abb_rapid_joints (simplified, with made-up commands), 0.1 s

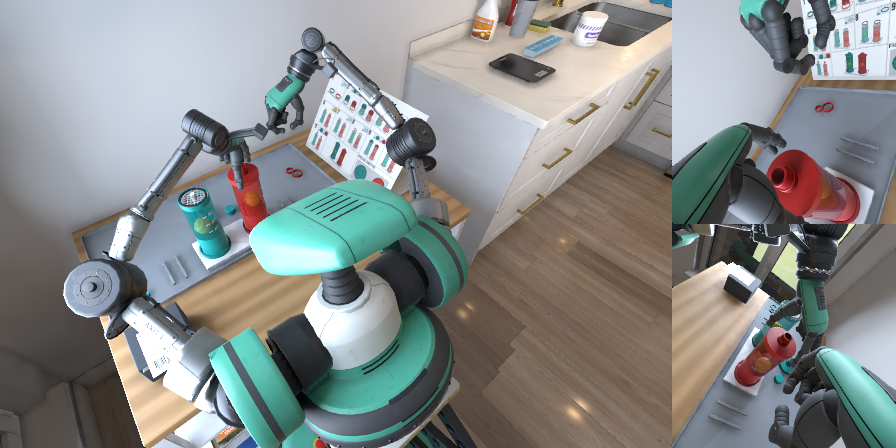R joints 133 38 -71 65 123 -102 -41, 573 -167 276, -1 -1 -100, 9 100 -1, 5, tips 17 32 106, 18 62 108, 7 43 74, -10 41 66, -22 39 59. L joints 132 26 -76 90 89 -82 34, 570 -20 223, 0 -1 -100, -83 56 0, 91, tips 15 6 124, 24 -100 125, 6 -99 125, -10 -40 66, -22 -40 59. Torso joints 85. Base. Camera -116 193 786, 53 -39 -75, -61 -79 -2
T_ROB_R: MoveAbsJ [132.8,38.2,-70.9,64.7,122.9,-101.7,-41.4], v10, fine, tool0;
T_ROB_R: g_MoveTo 5.2;
T_ROB_R: Set_thumb [17.4,32.5,106.2];
T_ROB_R: Set_index [17.8,62.1,108.1];
T_ROB_R: Set_middle [6.5,43.3,74.1];
T_ROB_R: Set_ring [-10.2,40.5,66.1];
T_ROB_R: Set_little [-21.6,38.9,59.4];
T_ROB_L: MoveAbsJ [132.3,26.2,-75.7,90.2,89.5,-81.7,34.2], v10, fine, tool0;
T_ROB_L: g_MoveTo 90.6;
T_ROB_L: Set_thumb [15.2,6.1,124.3];
T_ROB_L: Set_index [23.6,-99.8,125.4];
T_ROB_L: Set_middle [5.9,-99.1,125.2];
T_ROB_L: Set_ring [-10.0,-40.2,65.8];
T_ROB_L: Set_little [-21.8,-39.6,59.2];
Set_torso [85.0];
Set_base [0.0,0.0,0.0];

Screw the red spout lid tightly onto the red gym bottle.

T_ROB_R: MoveAbsJ [132.8,38.1,-70.9,64.5,122.9,-101.7,-41.6], v20, fine, tool0;
T_ROB_R: g_MoveTo 5.8;
T_ROB_R: Set_thumb [17.4,32.6,106.3];
T_ROB_R: Set_index [17.3,62.3,107.9];
T_ROB_R: Set_middle [6.5,43.4,74.3];
T_ROB_R: Set_ring [-10.2,40.6,66.2];
T_ROB_R: Set_little [-20.8,38.9,58.7];
T_ROB_L: MoveAbsJ [137.7,22.1,-80.8,90.5,83.4,-89.3,59.1], v300, fine, tool0;
T_ROB_L: g_MoveTo 90.0;
T_ROB_L: Set_thumb [15.3,6.0,124.3];
T_ROB_L: Set_index [23.5,-99.4,125.3];
T_ROB_L: Set_middle [5.8,-99.0,125.1];
T_ROB_L: Set_ring [-10.1,-40.2,65.9];
T_ROB_L: Set_little [-20.8,-38.6,59.2];
Set_base [-0.1,0.1,0.0];
